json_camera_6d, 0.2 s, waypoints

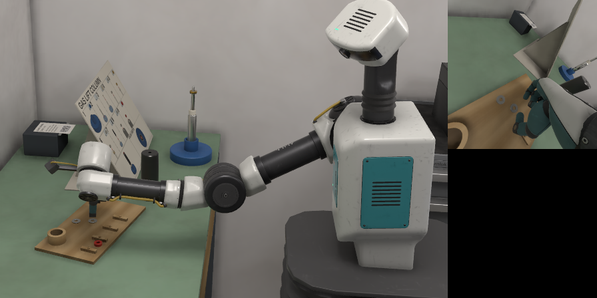R -335 160 1694, -5 91 40, -11 -40 91, 19, tips 17 23 107, 17 70 108, 6 43 74, -10 40 66, -22 39 60. Base. Camera 1692, 5 -91 -41
{"arm": {"position": [-0.335, 0.160, 1.694], "rotation": [-0.992, 0.000, -0.126, -0.115, -0.405, 0.907], "gripper": 0.019, "thumb": [0.017, 0.023, 0.107], "index": [0.017, 0.070, 0.108], "middle": [0.006, 0.043, 0.074], "ring": [-0.010, 0.040, 0.066], "little": [-0.022, 0.039, 0.060]}, "base": [0.000, 0.000, 0.000]}

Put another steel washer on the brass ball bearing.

{"arm": {"position": [-0.338, 0.184, 1.707], "rotation": [-0.992, 0.000, -0.126, -0.115, -0.405, 0.907], "gripper": 0.018, "thumb": [0.017, 0.023, 0.107], "index": [0.017, 0.070, 0.108], "middle": [0.006, 0.043, 0.074], "ring": [-0.010, 0.040, 0.065], "little": [-0.021, 0.039, 0.060]}, "base": [0.000, 0.000, 0.001]}
